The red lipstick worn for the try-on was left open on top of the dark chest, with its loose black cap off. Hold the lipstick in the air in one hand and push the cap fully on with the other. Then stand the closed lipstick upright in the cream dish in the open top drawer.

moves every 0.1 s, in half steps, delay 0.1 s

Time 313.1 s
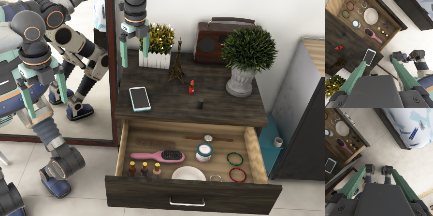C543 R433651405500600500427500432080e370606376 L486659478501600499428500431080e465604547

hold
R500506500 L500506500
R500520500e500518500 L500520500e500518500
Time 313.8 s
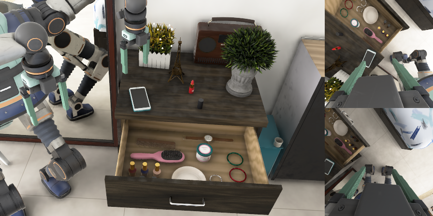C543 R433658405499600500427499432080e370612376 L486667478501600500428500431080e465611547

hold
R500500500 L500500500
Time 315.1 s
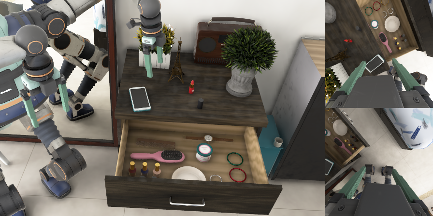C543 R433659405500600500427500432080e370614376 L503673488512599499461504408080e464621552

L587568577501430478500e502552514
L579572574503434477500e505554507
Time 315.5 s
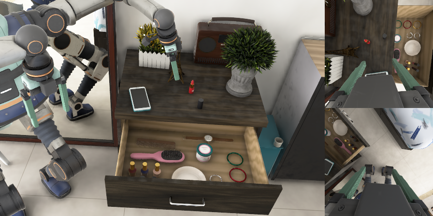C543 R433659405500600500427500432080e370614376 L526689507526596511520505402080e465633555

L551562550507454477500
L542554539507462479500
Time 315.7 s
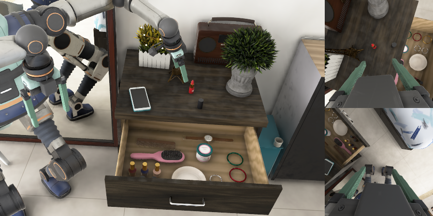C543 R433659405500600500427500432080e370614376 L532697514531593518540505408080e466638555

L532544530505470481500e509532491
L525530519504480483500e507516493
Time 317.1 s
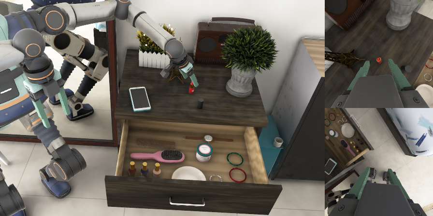C543 R437662407509600500432506427053e369616374 L543713524538587532563501423056e468649552

R530524510498482472500 L511522509
R526522511501482476500 L507518507498502500472
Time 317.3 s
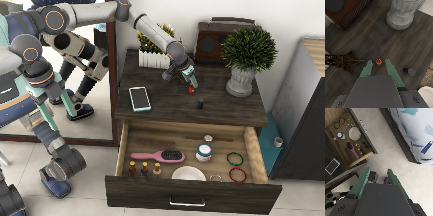C543 R441666408522597500440514421052e368619372 L546718526538587532563500423040e469651551

R519516509500486482500 L505512505
R511510507500492488500 L503506504500500500500
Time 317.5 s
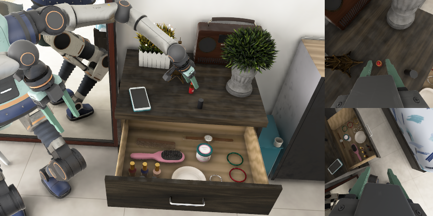C543 R444668409531595502447519417052e366622370 L546720527538587531563500422038e469652551

R505506503
hold
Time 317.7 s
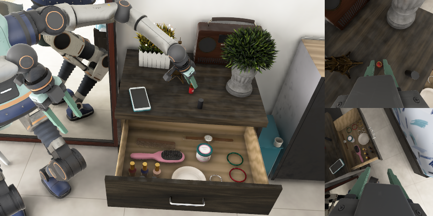C543 R445669410536593503451521415052e365623369 L547720527538587531563500422020e469652551

hold
hold
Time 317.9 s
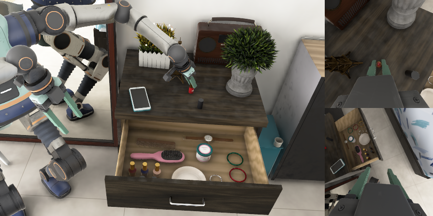C543 R445670410536593503452522415052e365623369 L547721527538587531563500422015e469652551

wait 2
R508506501499496494500 L500482500
R515512504498492486500 L500462498
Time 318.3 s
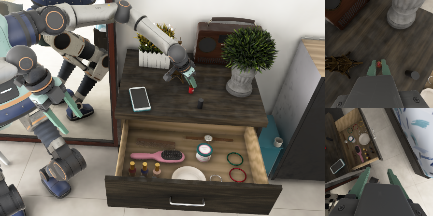C543 R445670410536593503452522415052e365623369 L547720527538587531563500422015e469652551

R521518507499486480500 L497440494
R526522513499482476500 L494426489
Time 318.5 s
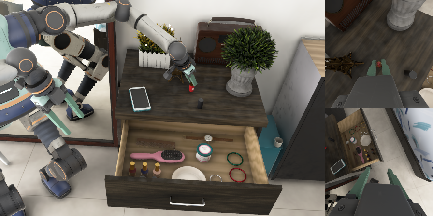C543 R447671411541591504455523414052e365625368 L547717527539587531563500422015e468650551

R530526514498480472500 L482424472500506500500
R532526516500480470500 L471434453500514500500
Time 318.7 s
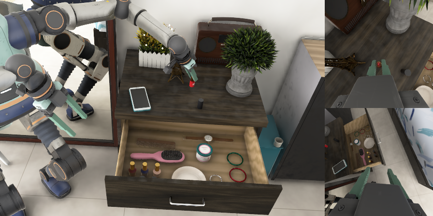C543 R450674412548587506463527411052e364628366 L546708526539587531563500422015e468648552

R530526514500480470500 L461454435500524500500
R530528516500480468500 L453474424500532500500
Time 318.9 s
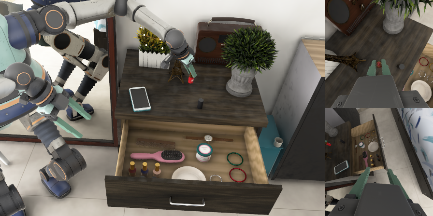C543 R453677414557582510474530408052e363632365 L543701521540587529559500419015e468645553

R530526516500478468500 L448490418500536502500
R530526516498478470500 L448498416500536502500
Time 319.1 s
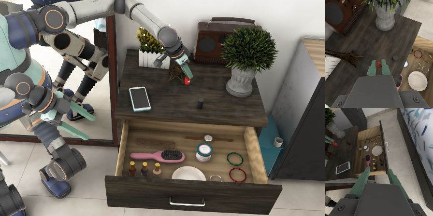C543 R457680415565574515485532407052e361637363 L538698513544587524548500413015e467643554

R530526514498480470500 L448500416498536500500
R528524514500480470500 L448500416498538500500
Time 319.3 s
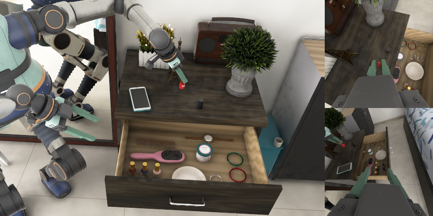C543 R460683417572567520497533406052e360643363 L532698503546587518536501407015e467644553

R528526516500480470500 L446500415500538500500
R528526516498480470500 L448500416500536500500
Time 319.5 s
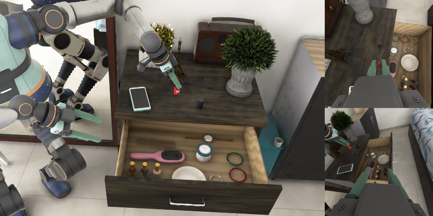C543 R463685419576560524505532405052e359648362 L528698497548587513526500403015e468646552

R528524516498480470500 L448498418498536502500
R526524517500480470500 L446498416498538502500
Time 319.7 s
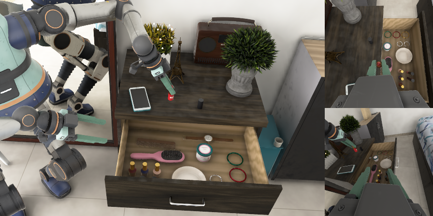C543 R467689421581549532519530406052e358654363 L520698485550587505508501400015e469650550

R526526517500480470500 L446500416500538500500e515536466
R526526517498480470500 L446500416500536500500
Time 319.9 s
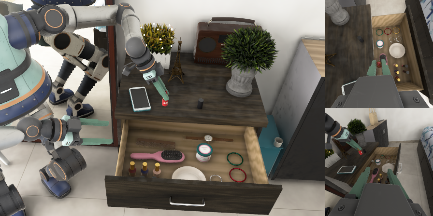C543 R470691423583540538529527408052e359658364 L514697476549587497494500400015e471654547

R524524517498478470500 L446498416500536500500
R524524517500478470500 L444500417500538500500
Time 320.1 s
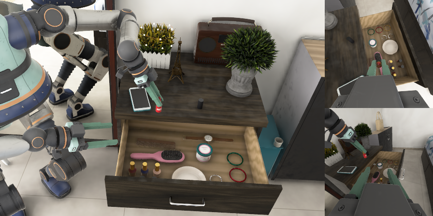C543 R472694425584531544539522411052e360661366 L509697467549587491480500402015e473658542

R524524517500480470500 L444500417500538500500
R523526517500480470500 L444500417498536502500
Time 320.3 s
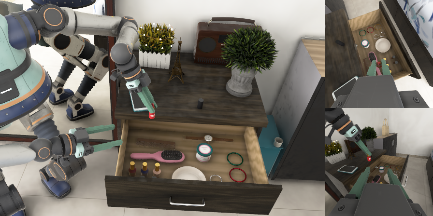C543 R475697426583521551549517414052e364661368 L502697458547587484466501406015e474663536

R522522515500480472500 L447500422498536502500
R520520515498482474500 L454500432500536500500
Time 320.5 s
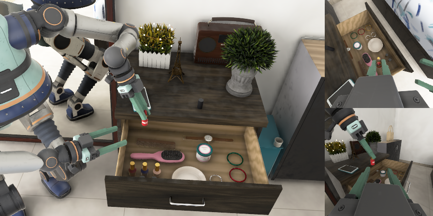C543 R478700428581512558557511418052e368664372 L496697448544587478454500411015e476667529

R514516512499488480500 L465500450500528500500
R509512507500492488500 L477500467500518500500
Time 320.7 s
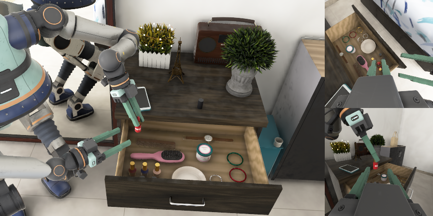C543 R480702430577504564563504423052e373666377 L491697441540587472442501419015e476669524

L488498484498510500500
R502500500500500498500
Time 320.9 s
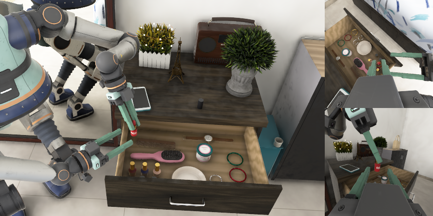C543 R481704431575501566566501425052e375669380 L488697437538587469436501423015e476670521

hold
R500500500500500500500
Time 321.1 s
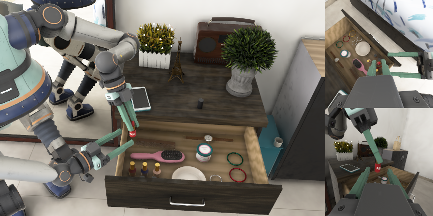C543 R481704431575500567567500425052e375669380 L488697436537587468435500424015e476670521

hold
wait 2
R508502513500500500488
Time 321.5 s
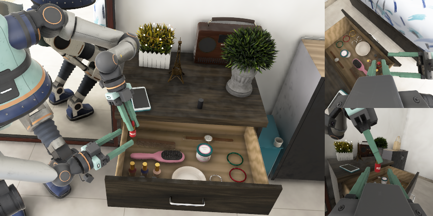C543 R481704431575500566566500425052e375669380 L488697436537587468435500424015e476670521

R516504526
R525504535
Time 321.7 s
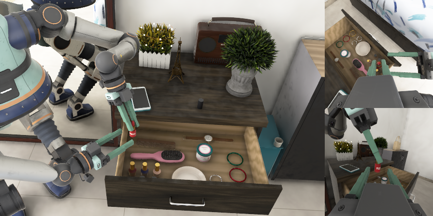C543 R482704432575500566566500425051e376669381 L488697436537587468435500424015e476670521

R530502530
R528500526
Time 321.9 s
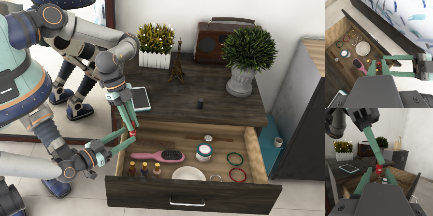C543 R484704435575500567567500425040e378670385 L488697436537587468435500424015e476670521

R521500519500500500472
R512502513
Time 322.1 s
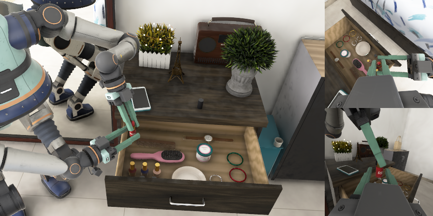C543 R488704438575500567567500425040e381670389 L488697436537587468435500424015e476670521

hold
L500500498
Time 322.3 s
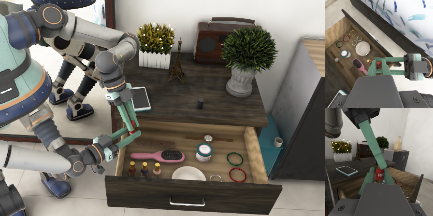C543 R489704440575500567567500425023e382671391 L488697436537587468435500424015e476670521

hold
hold
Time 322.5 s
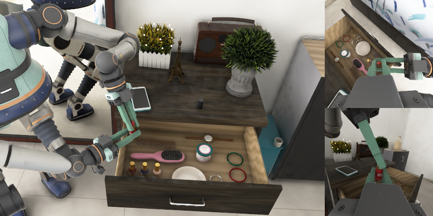C543 R489704440575500567567500425020e382671391 L488697436537587468435500424015e476670521

L502500498500500500531
R501500504500500500490
R500500502 L500500500
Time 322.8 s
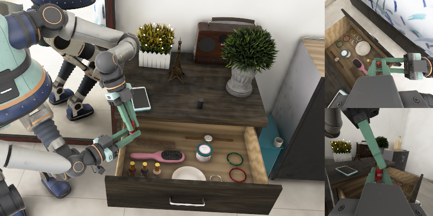C543 R489704440575500567567500425020e382671391 L488697436537587468435500424018e476670521

hold
hold
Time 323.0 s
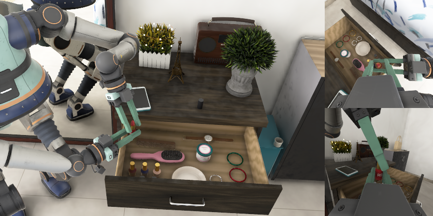C543 R489705440575500567567500425020e382671391 L488697436537587468435500424036e476670521

hold
L496492503
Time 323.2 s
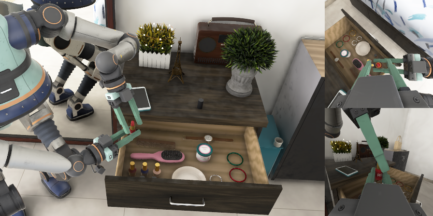C543 R489705440575500567567500425020e382671391 L488697436537587468435500424046e476670521

L491476509
L489458522500498500506
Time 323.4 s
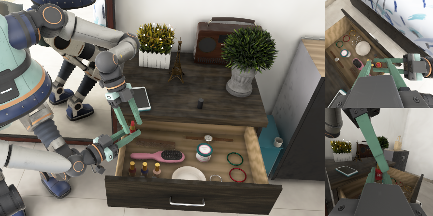C543 R489704440575500567567500425020e382671391 L488697437537587468435500424046e477670521

L493444537500494500500
L515452552500490498500
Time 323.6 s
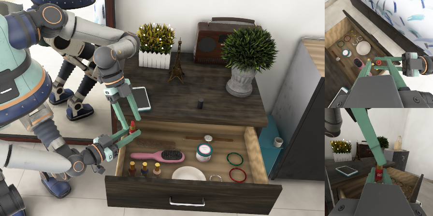C543 R489704440575500567567500425020e382671391 L486692439537587468435500424049e477668522

L549478564500484498500
L570498569500478500500
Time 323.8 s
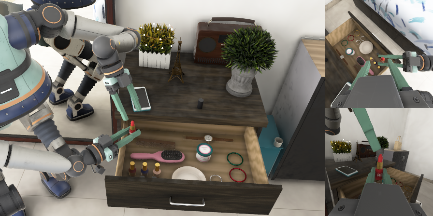C543 R489704440575500567567500425020e382671391 L486687442538587469437500422052e477665525

L576504570500478500500e482452575
L578506570500478498500
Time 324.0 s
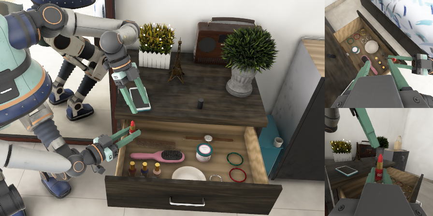C543 R489704440575500567567500425020e382671391 L495686452542587473445500417052e476662534

L578506572500478498500
L576508570500478498500
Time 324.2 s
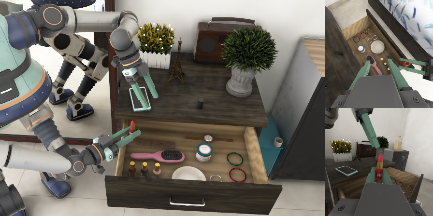C543 R489704440575500567567500425020e382671391 L504687460544586476452500412052e473656542

L576512568500478498500
L576518570500478498500
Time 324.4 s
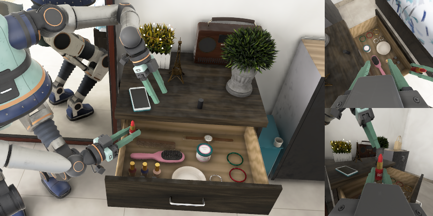C543 R489704440575500567567500425020e382671391 L512687467547586480459500409052e471650548

L574522569500478498500
L572530567500476498500
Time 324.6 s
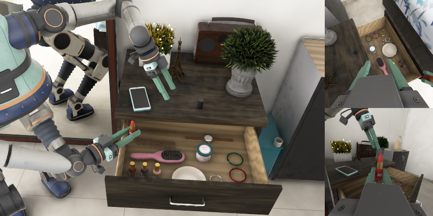C543 R489704440575500567567500425020e382671391 L518689473548586482465500406052e468646552

L570540567500476498500
L565548562500478498500
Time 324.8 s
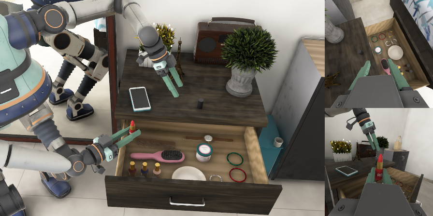C543 R489704440575500567567500425020e382671391 L526691481550586486473500404052e467643554

L560556558500478498500
L553562551500480498500
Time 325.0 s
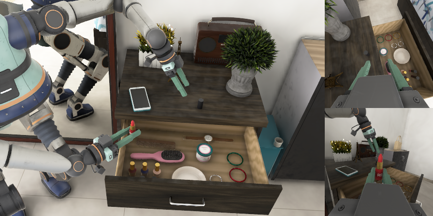C543 R489704440575500567567500425020e382671391 L536697490552585492484500401052e467642554

L549562548500480498500
L540550539500484498500
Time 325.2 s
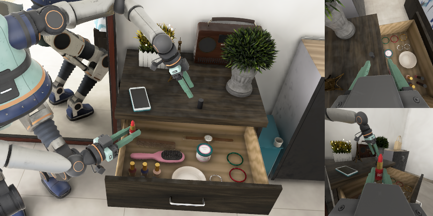C543 R489704440575500567567500425020e382671391 L542704495553585496492500400052e467644554

L528538526502488498500
L516520514
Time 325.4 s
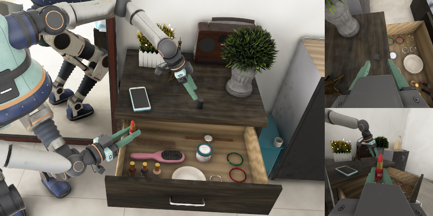C543 R489704440575500567567500425020e382671391 L547710500553585499498500400052e468647553

L505506505500498500500
L500500502
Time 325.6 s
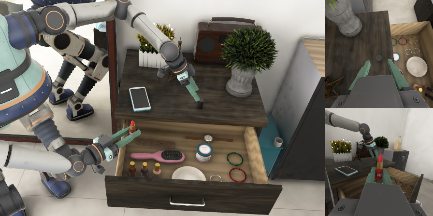C543 R489704440575500567567500425020e382671391 L549713502554584501501500400052e468649552

hold
hold
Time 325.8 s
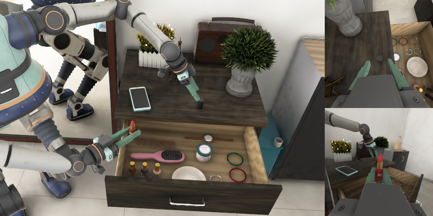C543 R489704440575500567567500425020e382671391 L549713502554584501501500400052e468649552

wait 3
L508518499500500500488
L518536496
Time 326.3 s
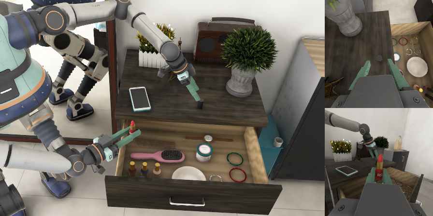C543 R489704440575500567567500425020e382671391 L549713502554584501501500400052e468649552

L522544495
L522540499
